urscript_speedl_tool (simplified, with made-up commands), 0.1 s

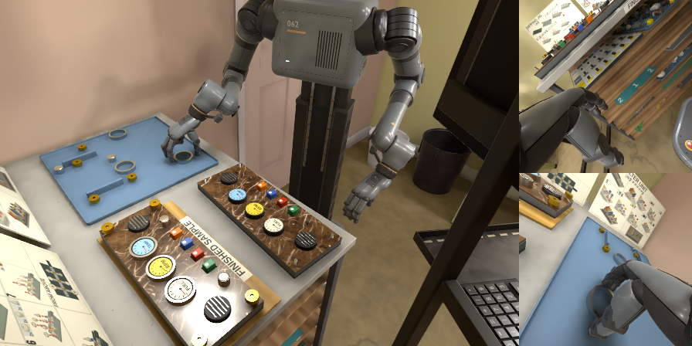R -243 632 940, -4 100 -2, -91 -5 -41, 70, tips 17 1 124, 27 88 125, 6 88 125, -13 40 67. L 335 750 817, 0 100 0, 83 0 56, 80, tips 17 2 123, 28 -94 124, 6 -95 125, -17 -96 121. Base. Camera 1533, 1 60 80, 100 -1 0

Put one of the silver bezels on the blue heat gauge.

right: speedl(in_tool([0.000, 0.000, 0.000, 0.00, 0.00, 0.00]), a=5)
right: rq_move(86)
right: set_thumb([0.005, 0.014, -0.001])
right: set_index([-0.002, -0.018, -0.001])
right: set_middle([0.000, -0.017, 0.000])
right: set_ring([0.000, 0.000, 0.000])
left: speedl(in_tool([0.000, 0.000, 0.000, 0.00, 0.00, 0.00]), a=5)
left: rq_move(42)
left: set_thumb([0.000, 0.000, 0.000])
left: set_index([0.000, 0.000, 0.000])
left: set_middle([0.000, 0.000, 0.000])
left: set_ring([0.000, 0.000, 0.000])
set_base([0.000, 0.000, 0.00])
